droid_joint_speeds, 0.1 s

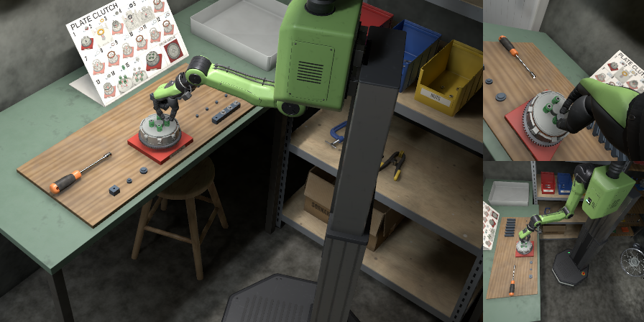R joints 1 5 102 -67 9, 495 -196 976, 0 0 -100, 99 -13 0, 4, tips 13 33 125, 17 60 125, 6 45 77, -10 40 68. Torso joints 928. Base. Camera -66 1321 2317, 15 -71 -69, -97 -24 4

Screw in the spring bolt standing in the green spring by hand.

[0.00, 0.00, 0.00, 0.00, 0.00, 0.92, -0.002, -0.023, 0.001, -0.004, 0.023, -0.001, 0.000, 0.000, 0.000, 0.000, 0.000, 0.000, 0.000, 0.000, 0.000, 0.00]
